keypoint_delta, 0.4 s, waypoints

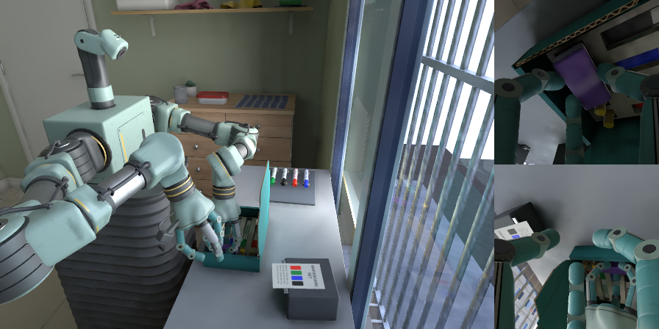R -86 468 536, 34 94 -5, -55 24 80, 39, tips 0 -28 146, 24 14 146, -24 14 146. L -75 586 684, -3 98 -21, 15 22 96, 32, tips 0 31 147, 15 -13 144, -15 -13 144. Base. Camera 626, -1 44 90, 100 2 0

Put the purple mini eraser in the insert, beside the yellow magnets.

R500500500503499496498501503t500500500i500500500m500500500 L500501500500500504499499496t500503500i503499500m497499500 B500500500
